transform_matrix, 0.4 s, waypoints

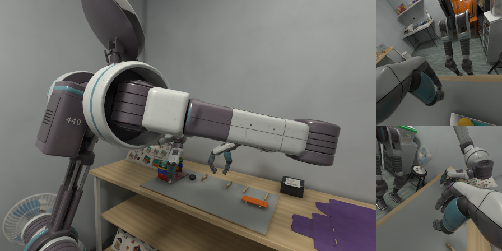R 593 -135 177, 0 0 -100, -38 93 0, 31, tips 21 32 153, 34 83 155, 9 84 154. L 485 132 89, -6 7 -100, 75 67 0, 1, tips 21 -42 152, 24 -73 155, 9 -54 83. Camera -242 -659 550, 73 67 -14, 68 -73 4
right matrix: -0.927 -0.376 0.003 0.593 -0.376 0.927 0.001 -0.135 -0.003 0.000 -1.000 0.177; gripper: 0.031; thumb: 0.021 0.032 0.153; index: 0.034 0.083 0.155; middle: 0.009 0.084 0.154
left matrix: -0.663 0.746 -0.062 0.485 0.743 0.666 0.068 0.132 0.092 -0.001 -0.996 0.089; gripper: 0.001; thumb: 0.021 -0.042 0.152; index: 0.024 -0.073 0.155; middle: 0.009 -0.054 0.083

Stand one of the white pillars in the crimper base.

right matrix: -0.927 -0.376 0.002 0.594 -0.376 0.927 0.002 -0.135 -0.003 0.001 -1.000 0.177; thumb: 0.022 0.032 0.153
left matrix: -0.338 0.941 -0.036 0.551 0.936 0.340 0.096 0.176 0.103 -0.002 -0.995 0.119; gripper: 0.000; thumb: 0.023 -0.051 0.150; index: 0.026 -0.063 0.152; middle: 0.009 -0.055 0.079
